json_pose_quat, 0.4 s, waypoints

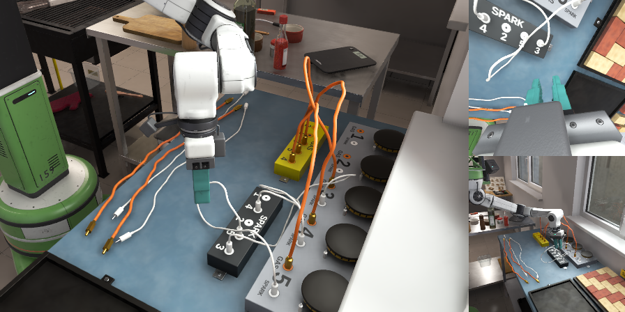R 824 -242 184, 12 -18 -98, 57 -80 22, 22. Base. Camera 1152 -726 721, -37 70 -61, 88 48 1
{"arm": {"position": [0.824, -0.242, 0.184], "rotation": [0.105, 0.947, 0.302, 0.031], "gripper": 0.022}, "base": [0.000, 0.000, 0.000]}

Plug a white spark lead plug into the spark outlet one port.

{"arm": {"position": [0.735, -0.205, 0.168], "rotation": [0.175, 0.881, 0.414, -0.147]}}
